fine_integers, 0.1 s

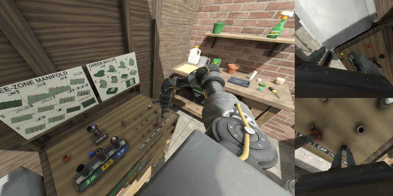R 445 -521 52, 0 0 -100, 83 -56 0, 15. L 441 352 346, 0 0 -100, 80 -60 0, 110. Base. Camera 115 -56 690, 58 -51 -64, -66 -75 0
44504,-52066,5164,-27732,-14703,14,1484,44075,35196,34616,28080,14013,15,11000,0,0,0

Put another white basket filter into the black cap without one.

44516,-52072,5347,-27742,-14701,-5,1205,44083,35218,34606,28080,14012,15,11000,-2,0,0
